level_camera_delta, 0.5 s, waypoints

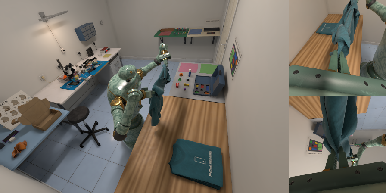R -32 658 764, 55 51 66, -83 29 48, 8. L 112 661 1140, -1 52 -86, -94 29 19, 4. Base. Camera 1884, -9 67 74, 99 14 0

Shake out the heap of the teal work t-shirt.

R498569484497502501497 L496569485502500499499 B500500500
